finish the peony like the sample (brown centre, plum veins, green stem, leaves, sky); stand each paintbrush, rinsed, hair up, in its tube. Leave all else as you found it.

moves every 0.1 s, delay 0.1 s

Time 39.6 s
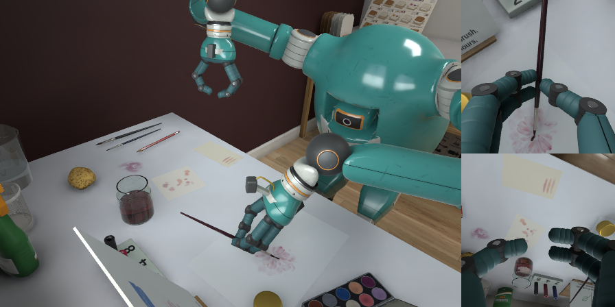C532 R494575444495599487592500462022t500480630i512519630m488519631e483539522 L511614358442581495492500600002t500510645i512491646m488491646e619569344

L504496497t500486493i500511496
L504499494
L501503495
L498505498
L496504503
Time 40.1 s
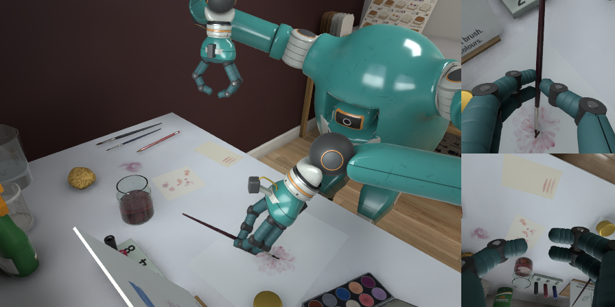C532 R494575444495599487592500462022t500480630i512519630m488519631e483539522 L512613356442581495492500600002t500510645i512491647m488491646e620569344

L496501505
L498497504
L502495501
L502496496
L501499492
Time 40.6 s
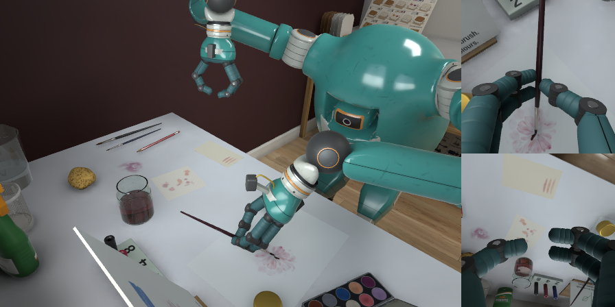C532 R494575444495599487592500462022t500480630i512519630m488519631e483539522 L511613357442581495492500600002t500510645i512491647m488491646e619569344

L498503493
L497505498
L497504505
L499501508e498497500
L501498507
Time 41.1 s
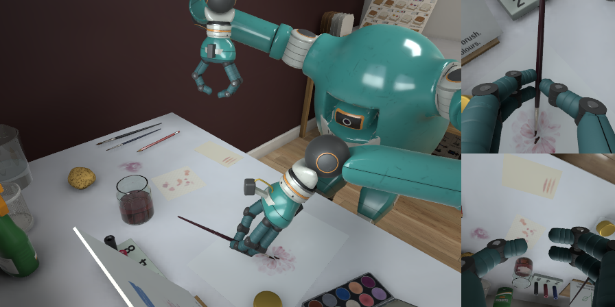C532 R494575444495599487592500462022t500480630i512519630m488519631e483539522 L510614356442581495492500600002t500510645i512491647m488491646e618570344

L502495503
L501495500
hold
L498503500
L496505500
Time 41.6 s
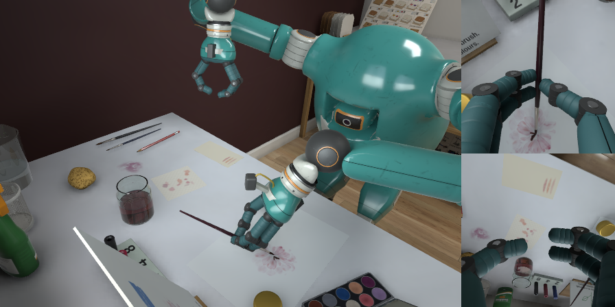C532 R494575444495599487592500462022t500480630i512519630m488519631e483539522 L511613357442581495492500600002t500510645i512491647m488491646e618568344

L496505497
L497501495
L500498496i500512494
L502495500
L503496504
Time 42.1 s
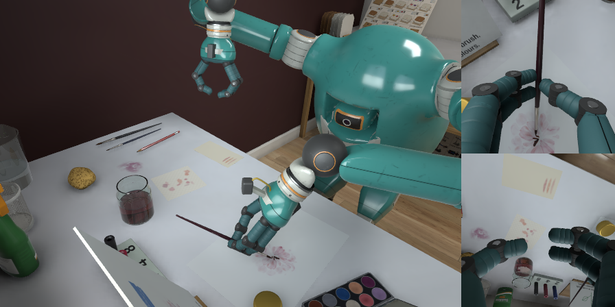C532 R494575444495599487592500462022t500480630i512519630m488519631e483539522 L510614356442581495492500600002t500510645i512491647m488491646e617569344

L503498506
L500502503
L497505500
L495505498
L494501496
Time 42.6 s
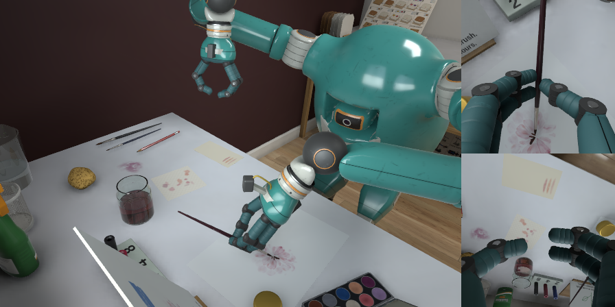C532 R494575444495599487592500462022t500480630i512519630m488519631e483539522 L509614357442581495492500600002t500510645i512491646m488491646e617569344

L498497497
L502495500
L505496503
L505499506
L502503505
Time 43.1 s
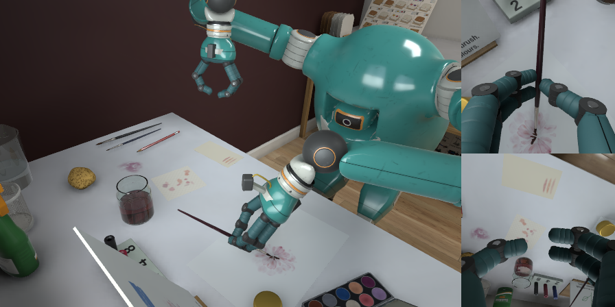C532 R494575444495599487592500462022t500480630i512519630m488519631e483539522 L510613357442581495492500600002t500510645i512491646m488491646e617568344

L498505502
L494504500
L493501499
L497497500
L502495500
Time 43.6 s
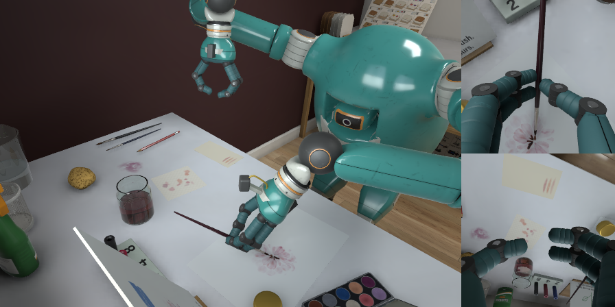C532 R494575444495599487592500462022t500480630i512519630m488519631e483539522 L508614358442581495492500600002t500510645i512491646m488491646e616569345

L506496501
L508499502
L504503501
L498505500
L494504502
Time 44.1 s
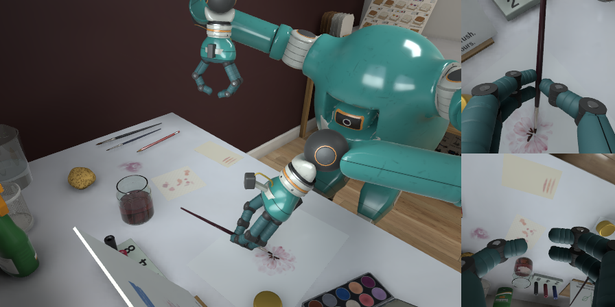C532 R494575444495599487592500462022t500480630i512519630m488519631e483539522 L510613359442581495492500600002t500510645i512491646m488491646e618569344

L493501504
L496497504
L501495501
L506496498
L509499496
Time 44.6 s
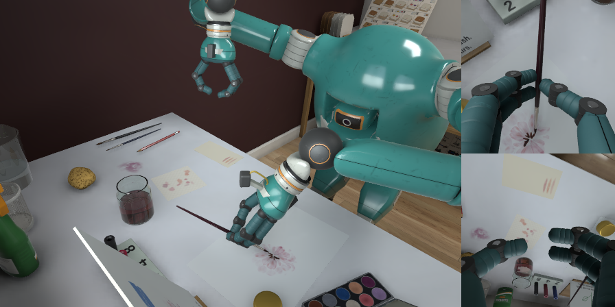C532 R494575444495599487592500462022t500480630i512519630m488519631e483539522 L509613360442581495492500600002t500510645i512491646m488491646e616569345

L505503497
L499505499
L496504503
L496501505
L499497504
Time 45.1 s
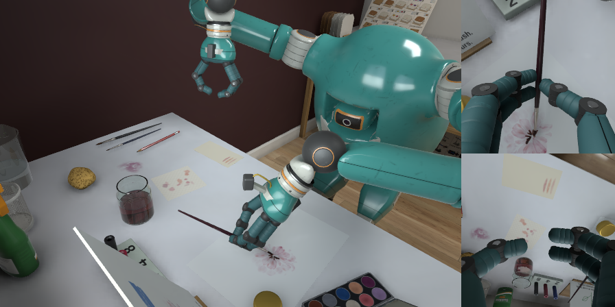C532 R494575444495599487592500462022t500480630i512519630m488519631e483539522 L510614359442581495492500600002t500510645i512491646m488491646e617569344

L502495502
L505496501
L505499501
L502503501
L499505499
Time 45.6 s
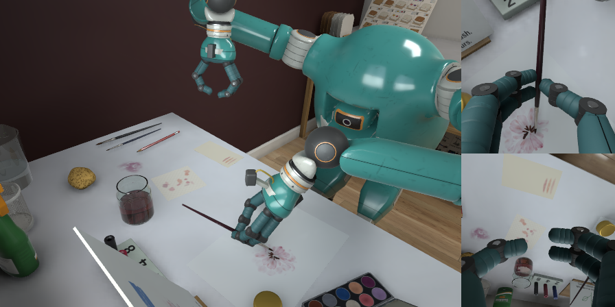C532 R494575444495599487592500462022t500480630i512519630m488519631e483539522 L511613361442581495492500600002t500510645i512491646m488491646e618569344

L498504496
L499501493
L501498495
L503495498
hold
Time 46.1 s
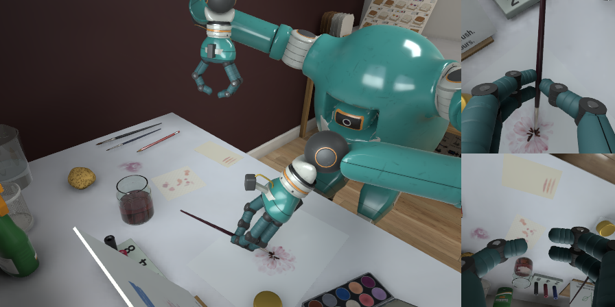C532 R494575444495599487592500462022t500480630i512519630m488519631e483539522 L511614359442581495492500600002t500510645i512491646m488491646e618569344

hold
hold
L502500503
L504500505
L502503504
L498505501
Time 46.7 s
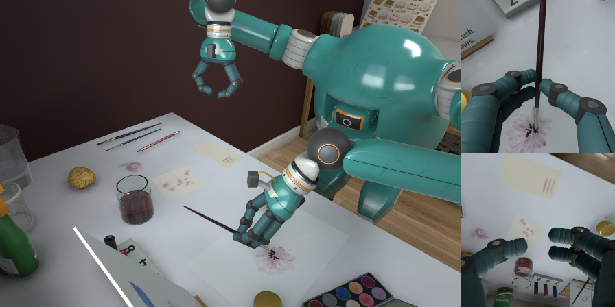C532 R494575444495599487592500462022t500480630i512519630m488519631e483539522 L512613360442581495492500600002t500510645i512491646m488491646e619569344

L496504497
L496501494
L499498496
L503495499
L506496502i500511495m500512495
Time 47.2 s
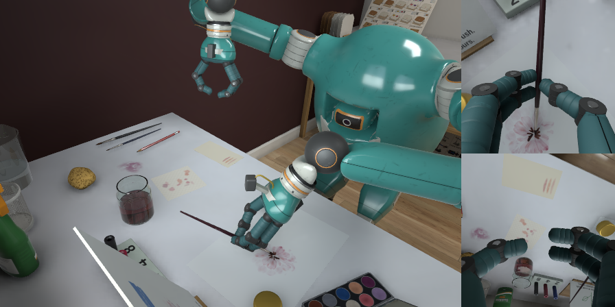C532 R494575444495599487592500462022t500480630i512519630m488519631e483539522 L511614358442581495492500600002t500510645i512491646m488491646e618569344

L507499503
L503503502
L498505500
L495504498
L494501497
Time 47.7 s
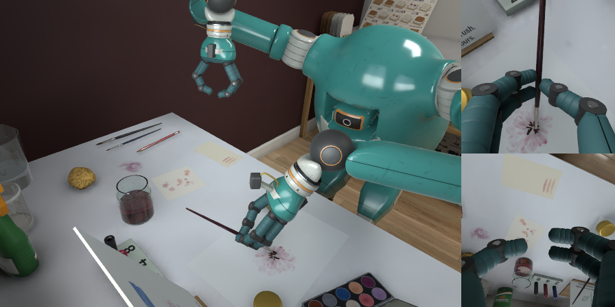C532 R494575444495599487592500462022t500480630i512519630m488519631e483539522 L513614359442581495492500600002t500510645i512491646m488491646e620569344

L497497497
L502495499
L506496499
L508499500e508496498
L505503500e504498499
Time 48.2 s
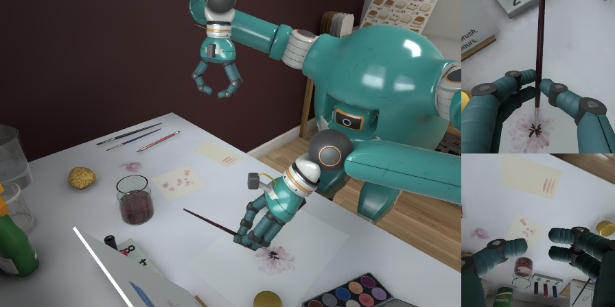C532 R494575444495599487592500462022t500480630i512519630m488519631e483539522 L512613358442581495492500600002t500510645i512491646m488491646e620569344

L499505499
L493504499
L491501499
L496497500
L499494500
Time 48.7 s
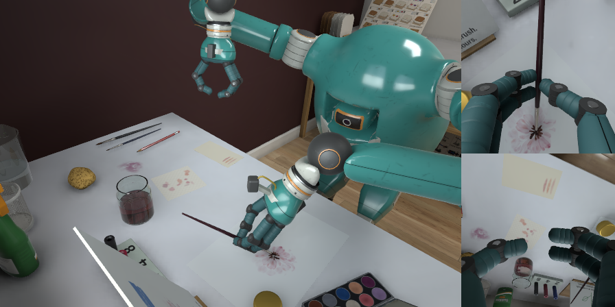C532 R494575444495599487592500462022t500480630i512519630m488519631e483539522 L511614358442581495492500600002t500510645i512491646m488491646e619569344

L493487499
L484483499
L484486500
L490491500
L496495499500500501500
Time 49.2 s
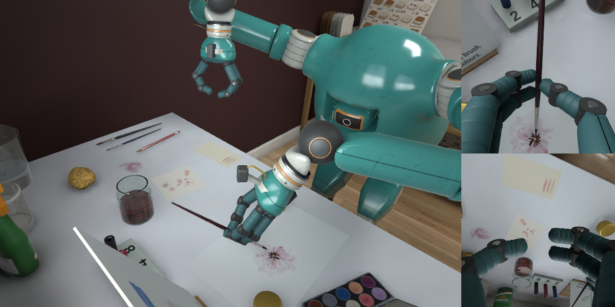C532 R494575444495599487592500462022t500480630i512519630m488519631e483539522 L506608358442581495492500600002t500510645i512491646m488491646e614566345

hold
hold
hold
L490495505
L479489509500500501500
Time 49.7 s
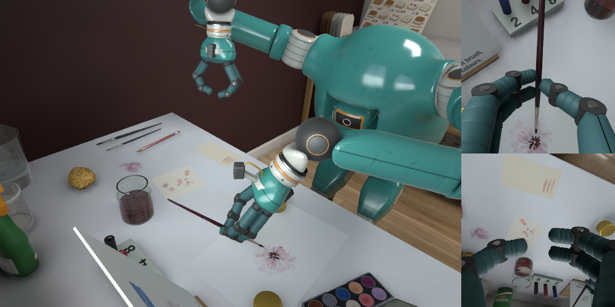C532 R494575444495599487592500462022t500480630i512519630m488519631e483539522 L505607357441581495492500600002t500510645i512491646m488491646e613566346

L468483514
L460479516500501502500
L456476519500501503500
L457475519500501504500
L458474520500502506500
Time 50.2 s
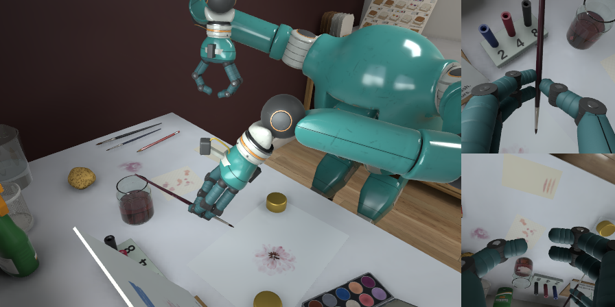C532 R494575444495599487592500462022t500480630i512519630m488519631e483539522 L488598365439579496493500600002t500510645i512491646m488491646e597563353

L460474520500503508500
L462473520500504511500
L465472520500505515500
L468473520500506519500
L469475520500506522500
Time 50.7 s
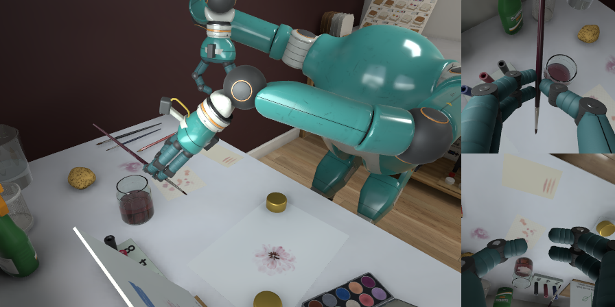C532 R494575444495599487592500462022t500480630i512519630m488519631e483539522 L467583376426568501499498600002t500510645i512491646m488491646e582559364

L468483520500506521500
L468493520500505518500
L474499516500503513500
L482501510500502509500
L491501505
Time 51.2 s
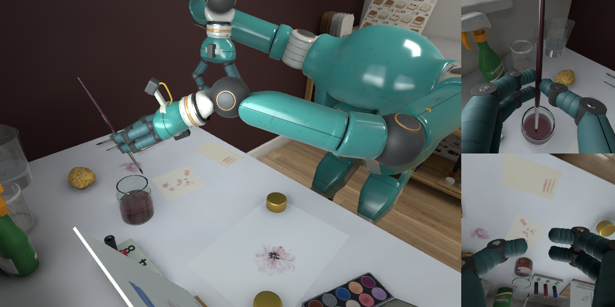C532 R494575444495599487592500462022t500480630i512519630m488519631e483539522 L450575387409540509509500600002t500510645i512491646m488491646e577565371

L497501501
hold
hold
L500508500
L501518500500501501500
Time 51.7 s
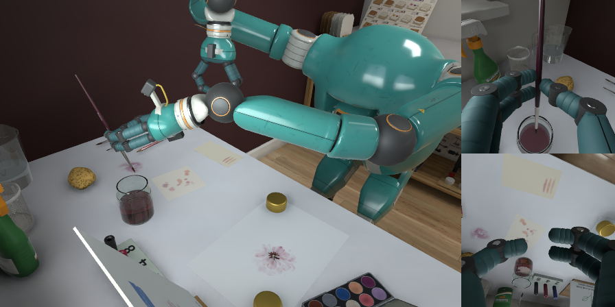C532 R494575444495599487592500462022t500480630i512519630m488519631e483539522 L448575388407536510510500599002t500510645i512491646m488491646e575566373

L501530500
L500537500
L500539501
L501536499
L504522494
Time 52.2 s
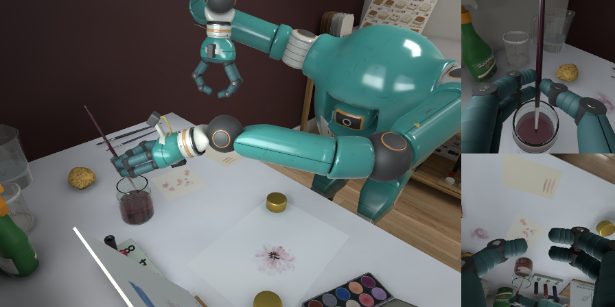C532 R494575444495599487592500462022t500480630i512519630m488519631e483539522 L448593388407536510511500599002t500510645i512491646m488491646e576575373

L505508493
L498499503499500500500
L490500513
L497500504
L508500490
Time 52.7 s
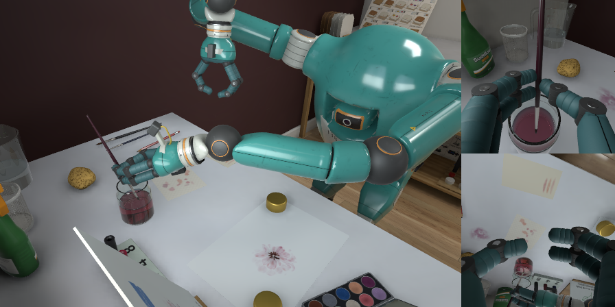C532 R494575444495599487592500462022t500480630i512519630m488519631e483539522 L447596390407536510511501599002t500510645i512491646m488491646e576578374

L503500495
L492500510
L497499505
L508500491
L503500495
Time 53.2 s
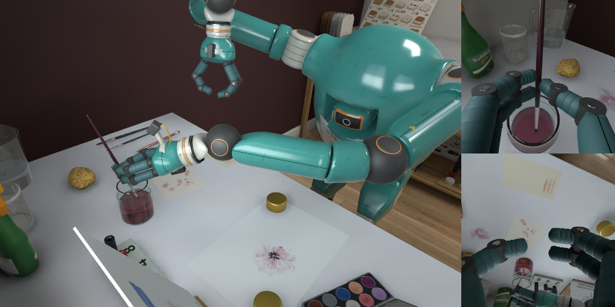C532 R494575445495599487592500462022t500480630i512519630m488519631e483539522 L448596388407536510511501599002t500510645i512491646m488491646e576578374

L492500510
L497500505
L508500490
L503500494
L492500510
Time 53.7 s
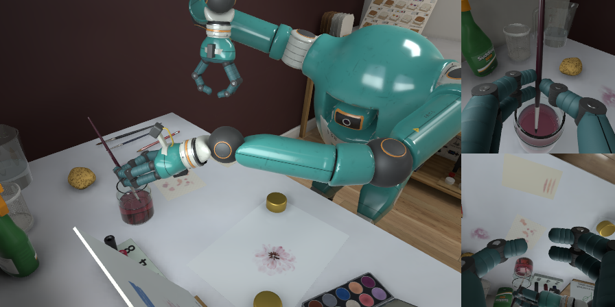C532 R494575444495599487592500462022t500480630i512519630m488519631e483539522 L449596386407536510511501599002t500510645i512491646m488491646e577578372

L497500506
L508500490
L503500494
L493500510
L497500506
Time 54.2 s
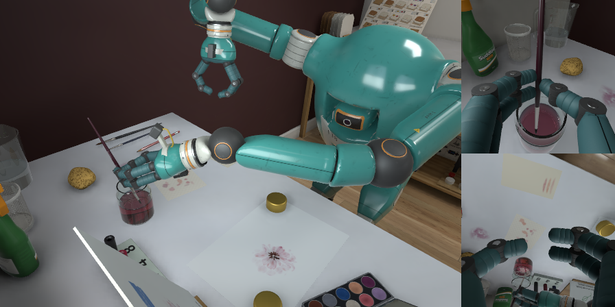C532 R494575444495599487592500462022t500480630i512519630m488519631e483539522 L448596388407536510511501599002t500510645i512491646m488491646e577578372

L507500491
L503500494
L493500509
L497500505
L507500491
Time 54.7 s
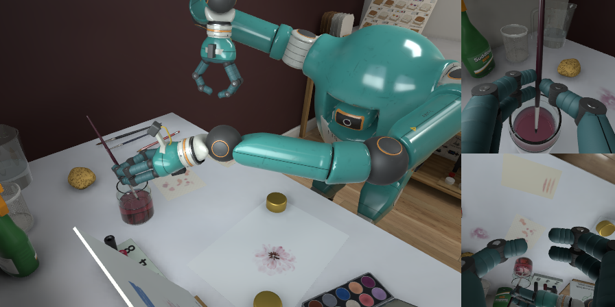C532 R494575444495599487592500462022t500480630i512519630m488519631e483539522 L447596390407536510511501599002t500510645i512491646m488491646e576578374

L503500495
L493500510
L497500505
L507500491
L503500494
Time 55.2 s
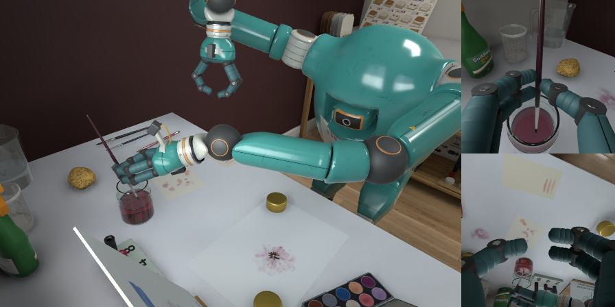C532 R494575445495599487592500462022t500480630i512519630m488519631e483539522 L448596388407536510511501599002t500510645i512491646m488491646e576578374

L493500509
L497500505
L507500491
L503500495
L492496511
